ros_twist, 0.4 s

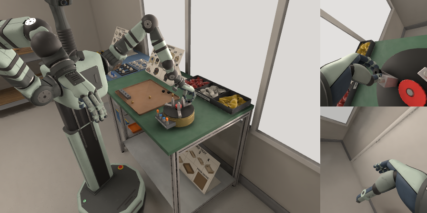R 525 -250 458, 0 0 -100, 100 0 0, 81, tips 13 -10 103, 18 89 104, 3 89 105, -11 90 102. L 457 427 110, 0 -1 -100, -76 -65 1, 15, tips 15 -25 104, 19 -52 105, 5 -54 104, -9 -34 50. Base. Camera 979 -505 762, -53 65 -54, 80 59 -7

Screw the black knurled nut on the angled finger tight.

right_twist: {linear: {x: -0.001, y: 0.001, z: 0.000}, angular: {x: 0.00, y: 0.00, z: 0.00}}
right_gripper: {position: 0.081}
right_thumb: {thumb_x: 0.000, thumb_y: 0.000, thumb_z: 0.000}
right_index: {index_x: 0.000, index_y: 0.000, index_z: 0.000}
right_middle: {middle_x: 0.000, middle_y: 0.000, middle_z: 0.000}
right_ring: {ring_x: 0.000, ring_y: 0.000, ring_z: 0.000}
left_twist: {linear: {x: 0.001, y: 0.001, z: 0.000}, angular: {x: 0.00, y: -0.01, z: -1.85}}
left_gripper: {position: 0.001}
left_thumb: {thumb_x: -0.003, thumb_y: 0.000, thumb_z: 0.001}
left_index: {index_x: 0.000, index_y: 0.000, index_z: 0.000}
left_middle: {middle_x: 0.000, middle_y: 0.000, middle_z: 0.000}
left_ring: {ring_x: 0.000, ring_y: -0.002, ring_z: -0.004}
cmd_vel: {linear: {x: 0.000, y: 0.000}, angular: {z: 0.000}}
